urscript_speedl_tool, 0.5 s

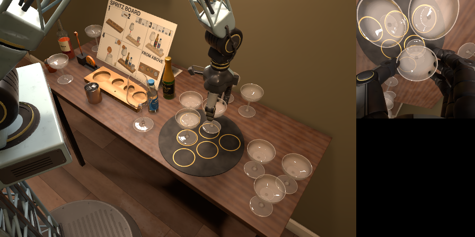R 132 693 721, 0 100 0, 36 0 93, 79, tips 0 -49 177, 30 44 179, 0 53 179, -30 44 179. Base. Camera 832, 0 72 69, 100 0 0

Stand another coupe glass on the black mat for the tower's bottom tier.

speedl(in_tool([0.005, -0.006, 0.021, 0.00, 0.00, 0.00]), a=5)
rq_move(148)
set_thumb([0.000, 0.000, 0.000])
set_index([0.000, 0.000, 0.000])
set_middle([0.000, 0.000, 0.000])
set_ring([0.000, 0.000, 0.000])
set_base([0.000, 0.000, 0.000])
